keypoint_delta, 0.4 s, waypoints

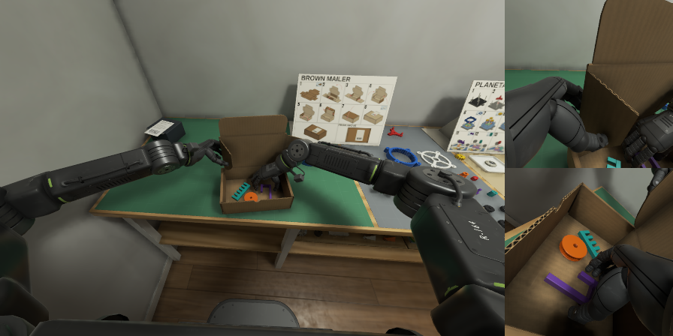R 50 512 374, -2 100 -7, -100 -1 8, 56, tips 13 4 104, 18 72 105, 4 73 104, -11 74 102, -24 75 92. L -85 388 413, 77 64 5, 1 7 -100, 37, tips 13 -9 104, 19 -59 105, 3 -59 105, -12 -60 103, -24 -56 93. Base. Head 2 47. Camera 526, 0 73 68, 100 0 0

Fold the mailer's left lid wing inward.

R504518500490500498499497497t500503501i500498500m500499501r500500500l500499500 L447505491501502461500497537t500517500i499479500m500478501r501480499l501476497 B500500500
